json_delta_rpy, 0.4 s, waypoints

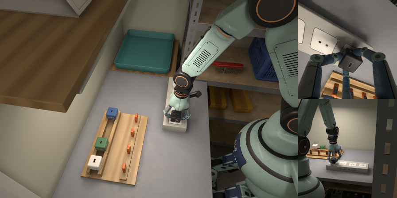R 348 -108 866, 1 -2 -100, 1 100 -2, 36, tips 0 -20 142, 28 9 144, -27 10 144. Base. Camera 398 439 1597, 9 -64 -76, -99 -17 2

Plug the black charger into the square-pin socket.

{"arm": {"position": {"x": -0.1, "y": 0.1, "z": 2.6}, "rotation": {"roll": 0.0, "pitch": 0.0, "yaw": 0.1}, "grip": 0.31, "thumb": {"thumb_x": 0.0, "thumb_y": -4.9, "thumb_z": 0.4}, "index": {"index_x": 3.8, "index_y": 2.3, "index_z": 0.6}, "middle": {"middle_x": -4.1, "middle_y": 2.3, "middle_z": 0.5}}, "base": {"forward": -0.1, "left": -0.1, "turn_left": 0.0}}
